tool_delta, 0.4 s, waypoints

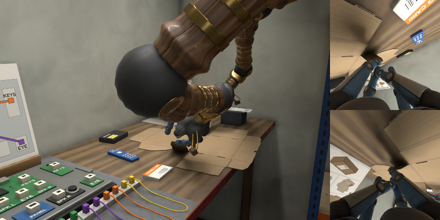R 201 324 1336, -61 79 -7, -24 -27 -93, 0, tips 0 29 159, 22 7 188, -1 38 190, -32 4 190. L 38 324 977, -41 63 66, -69 26 -68, 0, tips 0 -25 163, 19 -10 185, -1 -35 190, -32 -4 189. Base. Camera 401, 0 22 98, 100 -1 0

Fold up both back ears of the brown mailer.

R501504509498499501500t500502499i523516502m500498500 L501498504501499499500t500499499i519485503m500502499r500500500 B500500500
